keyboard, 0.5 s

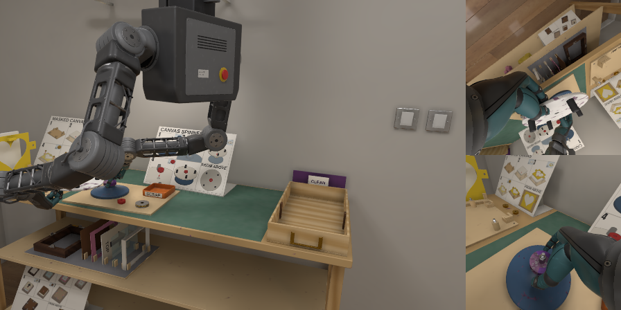R -512 473 1379, -41 91 -6, -12 1 99, 43, tips 15 7 124, 15 87 125, 6 44 74, -10 40 66. L -590 405 1098, 26 -15 95, -3 -99 -14, 0, tips 15 -39 124, 24 -53 126, 8 -54 125, -10 -43 55. Base. Camera 533, 1 23 97, 100 -5 0

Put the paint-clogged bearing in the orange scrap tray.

R> a1 r2 x27 thumb 0 14 0 index 0 -13 0
